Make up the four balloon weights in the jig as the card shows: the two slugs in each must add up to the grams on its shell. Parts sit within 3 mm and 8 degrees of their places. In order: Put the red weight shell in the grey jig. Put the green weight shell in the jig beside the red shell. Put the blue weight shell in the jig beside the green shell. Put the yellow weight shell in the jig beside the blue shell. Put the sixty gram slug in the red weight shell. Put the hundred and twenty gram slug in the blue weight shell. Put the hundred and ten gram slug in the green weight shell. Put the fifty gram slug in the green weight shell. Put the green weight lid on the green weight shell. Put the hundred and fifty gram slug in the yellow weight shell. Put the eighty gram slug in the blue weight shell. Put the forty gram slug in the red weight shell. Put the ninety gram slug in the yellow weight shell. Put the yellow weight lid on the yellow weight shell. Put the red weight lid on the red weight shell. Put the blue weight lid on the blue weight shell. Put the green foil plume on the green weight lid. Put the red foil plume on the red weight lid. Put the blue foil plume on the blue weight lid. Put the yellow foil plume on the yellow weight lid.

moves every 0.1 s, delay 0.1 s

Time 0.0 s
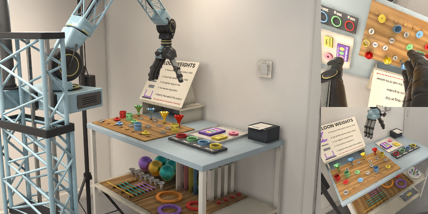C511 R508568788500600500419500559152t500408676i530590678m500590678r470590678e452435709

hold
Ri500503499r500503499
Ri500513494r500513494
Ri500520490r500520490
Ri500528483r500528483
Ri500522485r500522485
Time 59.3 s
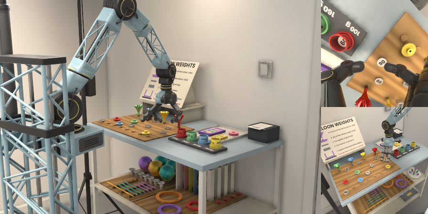C511 R503625766501600500403501524045t500465658i530625657m500533660r470616665e454477698

R463502532500489500500
R463503532500490501500r500505496
R462503532500490501500r500505496
R462503532501490500500r500505496
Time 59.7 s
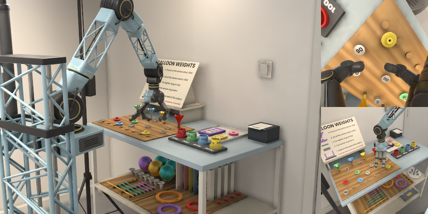C511 R487626780500600499400500509045t500465658i530625657m500533660r470622660e451477705

R462504532501490500500r500503497
R462505532500489500500
R462504532500489500500
R463503532501490500500
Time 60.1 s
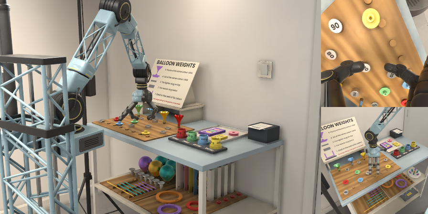C511 R470628794501600500400501492045t500465658i530625657m500533660r470624657e447480713

R466503529501491501500
R471504524500492501500
R480503517500494500500
R487502511
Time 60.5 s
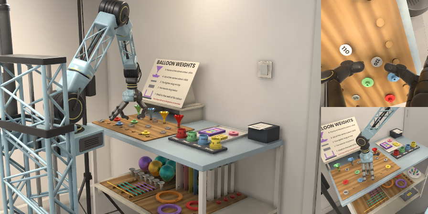C511 R458629805501600500402500481045t500465658i530625657m500533660r470625657e445483720

R494501504501499500500
hold
hold
hold
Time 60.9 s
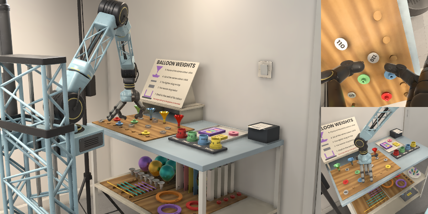C511 R456630806501600500402501480045t500465658i530625657m500533660r470625657e445483721

R500508500500500501500
R500515500
R501518500499499500500
R500516500
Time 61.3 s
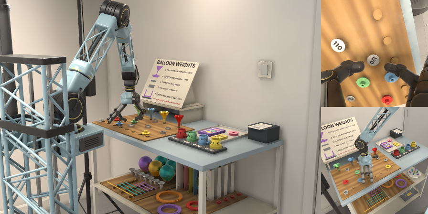C511 R456635806500600500402500479045t500465658i530624657m500533660r470625657e447485724

R500513500500500500500
R501509500
R500504500
hold
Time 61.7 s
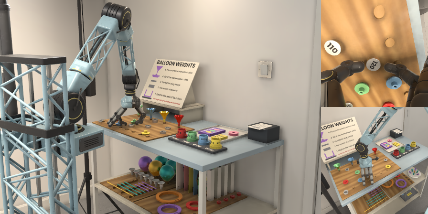C511 R457639806500600500402500479045t500465658i530625657m500533660r470625657e448487726

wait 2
Rt500501500m500496500
Rt500503500m500495500
Rm500495500
Rt500506500m500495500
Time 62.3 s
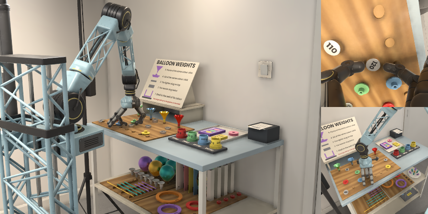C511 R456639806500600500402500479039t500467658i530625657m500529660r470625657e448487726

Rm500495500
Rt500505500m500495500
Rt500499500m500495500
Rm500495500
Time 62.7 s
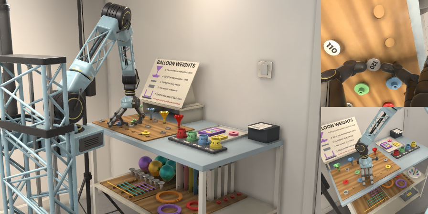C511 R456639806500600500402500479029t500471658i530625657m500523660r470625657e448487726

Rt500500499m500498499
Rt500503499i500498502m500496498r500496503
Rt500505499i500496503m500495498r500494505
R500499500i500496504r500493505
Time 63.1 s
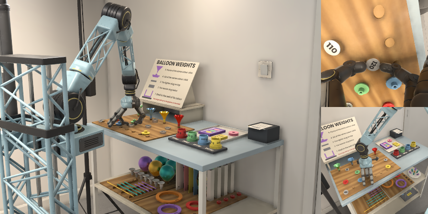C511 R456639806500600500402500479028t500470658i530623659m500521660r470621660e448487726

R500498500i500497503r500495504
R500497500t500506498i500494504m500493497r500495504
R500494500i500496503m500492497r500496503
R501491499t500506497m500491496r500495504
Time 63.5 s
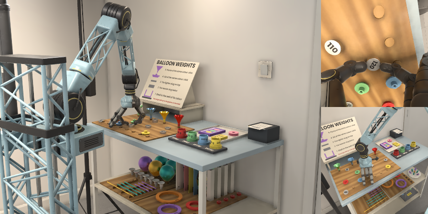C511 R456638806500600500402500479028t500471658i530614666m500522660r470615664e447487725

R505489496t500507497i500502498m500490496r500494504
R510488491i500502498m500489495r500494504
R516488484500501501500t500508497i500502498m500488495r500494504
R523488477
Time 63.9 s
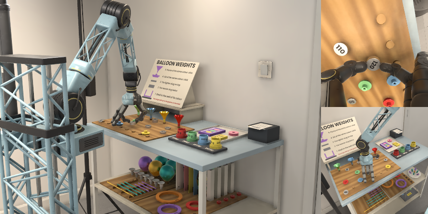C511 R462632801499600500402499480027t500471659i530609670m500522661r470608669e448484720

R530489472500501500500t500509496i500503498m500487494r500495503
R534490468500502500500
R536491466500502500500t500510495i500503498m500485492r500495503
R537491464499502500500
